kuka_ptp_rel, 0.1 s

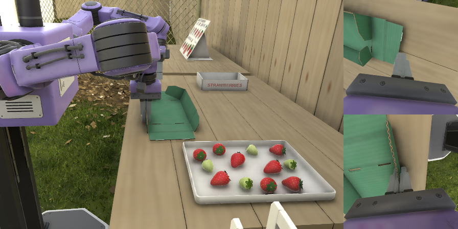R joints 108 31 75 121 -52 -90 23, 374 -40 16, 0 3 -100, -100 0 0, 5. L joints 151 67 30 114 -31 -83 53, 445 274 72, 0 -34 -94, 0 94 -34, 0. Torso joints 599. Camera 340 -865 364, 13 92 -38, 99 -13 3

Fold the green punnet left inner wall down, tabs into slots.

R: PTP_REL {A1 -0.72, A2 1.33, A3 0.72, A4 0.49, A5 -0.58, A6 1.03, A7 -1.11}
R: GRIP(0.0)
L: PTP_REL {A1 -2.16, A2 -0.09, A3 0.26, A4 0.44, A5 -1.95, A6 2.33, A7 -0.57}
